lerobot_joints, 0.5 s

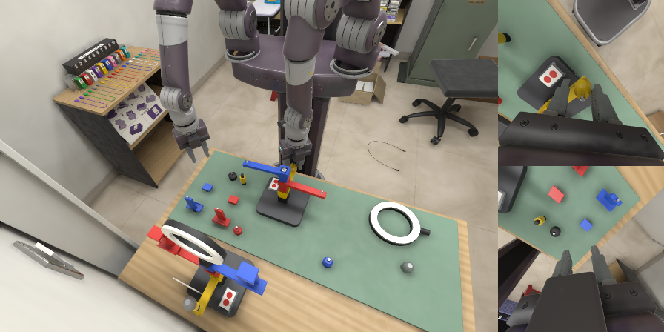R joints 0 26 36 93 0 26 -49, 437 -190 196, 0 0 -100, 76 -65 0, 36. L joints -22 27 52 104 -4 -6 64, 307 90 100, 4 -3 -100, -61 79 -5, 39. Torso joints 838. Base. Camera 809 227 765, -53 -33 -78, -41 90 -11
{"right_j1.pos": 0.0, "right_j2.pos": 26.0, "right_j3.pos": 35.6, "right_j4.pos": 92.5, "right_j5.pos": -0.4, "right_j6.pos": 25.9, "right_j7.pos": -49.2, "right_grip.pos": 38, "left_j1.pos": -21.5, "left_j2.pos": 27.5, "left_j3.pos": 52.4, "left_j4.pos": 103.7, "left_j5.pos": -4.3, "left_j6.pos": -6.5, "left_j7.pos": 63.6, "left_grip.pos": 41, "t1.pos": 837.9, "forward.pos": 0.0, "left.pos": 0.0, "turn_left.pos": 0.0}

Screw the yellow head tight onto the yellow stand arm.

{"right_j1.pos": 0.0, "right_j2.pos": 25.7, "right_j3.pos": 35.4, "right_j4.pos": 92.6, "right_j5.pos": -0.4, "right_j6.pos": 26.3, "right_j7.pos": -49.2, "right_grip.pos": 38, "left_j1.pos": -21.8, "left_j2.pos": 28.5, "left_j3.pos": 50.1, "left_j4.pos": 105.8, "left_j5.pos": -0.7, "left_j6.pos": -7.5, "left_j7.pos": 124.0, "left_grip.pos": 41, "t1.pos": 835.3, "forward.pos": -0.1, "left.pos": 0.1, "turn_left.pos": 0.0}
